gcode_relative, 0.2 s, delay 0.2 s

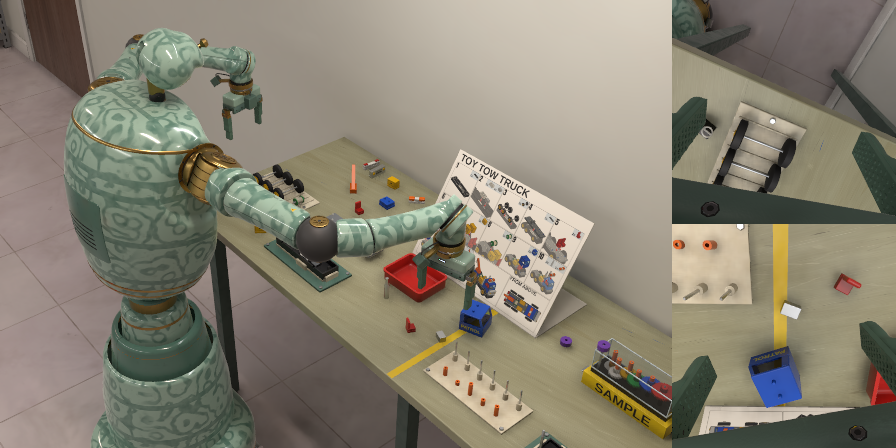R 390 -662 152, 0 0 -100, -22 98 0, 108. L 479 243 152, 0 0 -100, 98 19 0, 110. Base. Camera -744 -1650 1410, 52 62 -58, 77 -64 0

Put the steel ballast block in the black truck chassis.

T1 G91 G1 X-0.7 Y0.0 Z-26.8 A0.0 B0.0 C17.9 S32.1
